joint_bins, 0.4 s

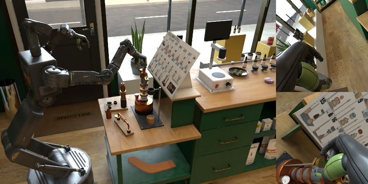R joints 76 14 -39 61 16 -98 25, 676 -228 329, -6 -25 -97, 97 -23 0, 18, tips 20 25 124, 15 71 125, 6 44 74, -10 40 66, -21 39 59. L joints 52 59 -15 120 65 -95 27, 472 308 381, 17 -3 -98, -97 17 -18, 31, tips 15 -15 124, 15 -78 125, 6 -43 74, -10 -40 66, -21 -39 59. Torso joints 401. Base. Camera -277 -1538 1074, 50 71 -50, 82 -58 -1

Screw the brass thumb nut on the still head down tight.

117 143 146 148 162 146 87 55 126 128 128 127 130 128 128 128 128 128 128 129 128 128 129 127 128 128 128 128 129 127 81 128 128 128 128 128 128 128 128 128 128 128 128 128 128 128 128 128 128 128
